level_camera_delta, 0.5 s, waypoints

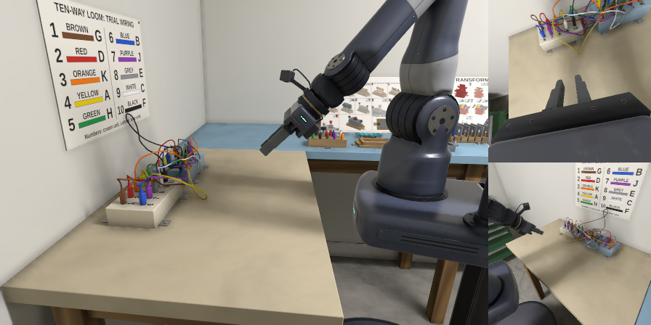R 50 185 660, -70 71 10, 14 0 99, 24. Base. Camera 349, 0 32 95, 100 1 0

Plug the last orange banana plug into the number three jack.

done
